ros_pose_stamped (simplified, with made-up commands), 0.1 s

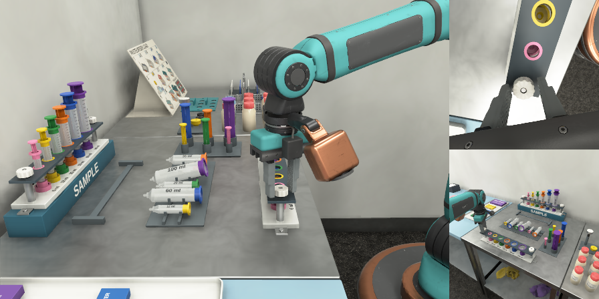R 626 32 83, 1 0 -100, -100 -8 -1, 38. Camera 941 641 430, -29 -88 -36, -94 33 -4
pose: {position: {x: 0.6263, y: 0.0317, z: 0.0833}, orientation: {x: -0.735, y: 0.678, z: -0.004, w: 0.001}}
gripper: {position: 0.0382}

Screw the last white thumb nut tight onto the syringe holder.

pose: {position: {x: 0.6262, y: 0.0315, z: 0.0833}, orientation: {x: -0.893, y: 0.449, z: -0.003, w: 0.002}}
